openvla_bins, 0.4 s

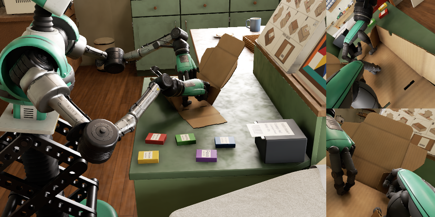R 130 -33 1375, 30 58 76, 84 -53 8, 30, tips 16 15 107, 16 78 108, 6 44 74, -10 40 66, -22 39 60. L 82 -84 1496, 8 91 40, -13 -39 91, 96, tips 16 7 123, 24 -106 124, 6 -106 125, -10 -40 66, -21 -39 60. Base. Camera 567, -5 -91 -42

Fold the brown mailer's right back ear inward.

130 127 129 128 128 128 79 128 129 129 128 128 128 128 128 128 128 128 128 128 128 128 128 128 128 128 128 128 255 128 128 128 128 128 128 127 127 128 128 128 128 128 128 128 128 128 128
